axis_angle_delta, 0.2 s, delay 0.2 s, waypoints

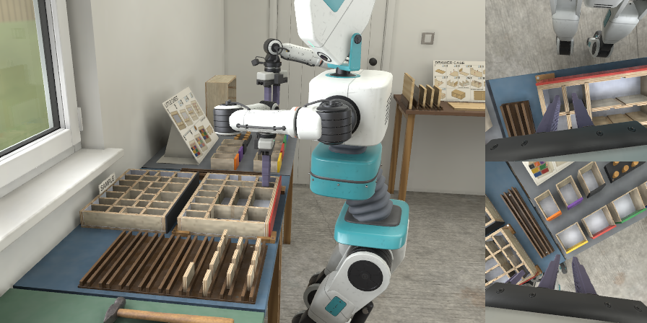R 400 -379 239, 0 0 -100, -45 -89 0, 30. L 334 -109 53, 1 0 -100, -20 98 0, 30. Base. Camera -151 1438 666, 33 -89 -32, -94 -35 0

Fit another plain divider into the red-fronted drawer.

right position: 0.0 -0.1 0.0; rotation: 0.06 0.44 0.89 0.4
left position: -0.2 6.3 3.0; rotation: 0.00 0.02 1.00 9.0
base: 0.0 0.0 0.0
